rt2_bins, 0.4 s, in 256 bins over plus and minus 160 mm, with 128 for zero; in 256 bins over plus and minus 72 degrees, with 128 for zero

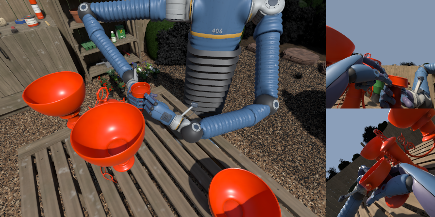R 568 -306 156, 41 91 0, 91 -41 1, 27, tips 15 4 145, 22 51 142, 6 43 138, -11 56 139. L 603 -302 194, -69 -72 -9, -47 54 -70, 0, tips 23 -29 144, 24 -50 143, 5 -31 67, -8 -29 61. Camera 1110 -133 651, -70 -14 -70, -17 99 -3

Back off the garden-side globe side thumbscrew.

0 128 128 128 128 128 128 228 128 128 128 128 128 128 128 128 128 128 128 128 126 129 126 161 168 134 255 126 132 129 128 125 129 128 128 128 128 128 128
